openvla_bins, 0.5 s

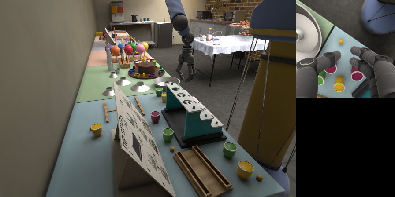R 247 -135 1134, 3 88 48, 68 33 -65, 21, tips 0 -22 176, 15 21 178, -15 21 178. Base. Camera 543, -3 -88 -47

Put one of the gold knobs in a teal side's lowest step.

128 161 163 129 136 134 34 128 128 128 128 128 128 128 128 128 128 128 128
